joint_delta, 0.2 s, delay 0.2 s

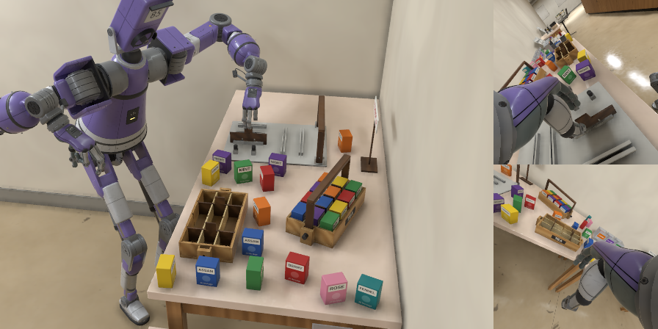R joints 149 110 -98 131 97 -78 1, 340 -362 222, 0 0 -100, 92 39 0, 74, tips 15 2 124, 24 91 125, 6 91 125, -10 40 66. L joints 92 109 -80 128 115 -46 -46, 322 339 102, 0 0 -100, -61 79 0, 38, tips 15 -21 124, 24 -73 125, 7 -74 125, -10 -40 67. Torso joints 433. Base. Camera 1619 -985 1064, -60 60 -53, 71 70 0

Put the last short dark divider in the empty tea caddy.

R500500500500500500500499t500500500i500500500m500500500r500500500 L493496491496495510495497t500496500i500502500m500503500r500500500 B500500500
